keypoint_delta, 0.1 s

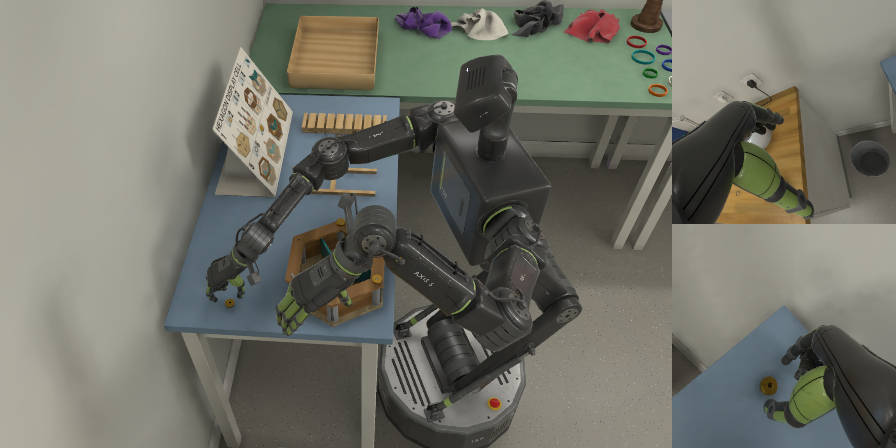R -326 1315 929, -1 100 0, -99 -1 -17, 31, tips 15 15 124, 15 79 126, 6 44 74, -10 40 66, -21 39 59. L -64 920 618, 1 100 0, 97 -1 26, 96, tips 15 12 123, 21 -106 124, 4 -106 125, -13 -107 122, -28 -104 102. Base. Camera 2207, -2 75 67, 100 3 0

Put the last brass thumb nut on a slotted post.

R501505500504499500495499498t500499500m500500500l500500500 L500500500500501500500501500 B500500500
